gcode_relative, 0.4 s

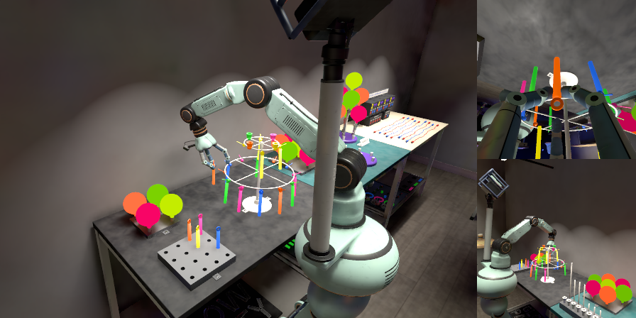R 535 71 987, -31 -24 -92, 17 -97 19, 43, tips 0 -14 146, 13 8 147, -52 30 147. Base. Camera -385 866 1579, 63 -65 -42, -70 -71 4

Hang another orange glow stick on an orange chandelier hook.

G91 G1 X0.8 Y-11.0 Z-25.5 A-0.4 B-0.3 C1.7 S28.3
